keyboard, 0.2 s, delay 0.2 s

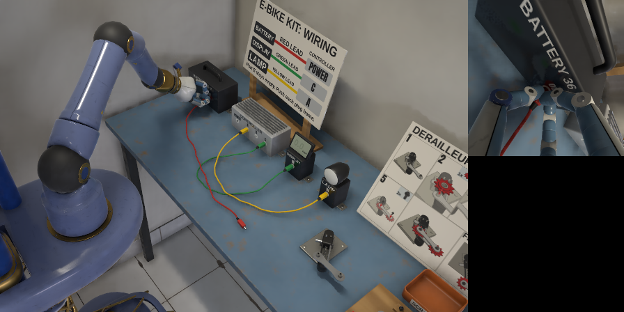R -92 989 1368, 63 63 46, 76 -38 -52, 0, tips 0 -12 144, -2 -1 137, -5 10 143. Base. Camera 1882, 1 68 73, 100 -1 0

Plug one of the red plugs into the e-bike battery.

> a4 r10 s4 z7 thumb 0 -19 9 index 20 11 12 middle -22 11 14
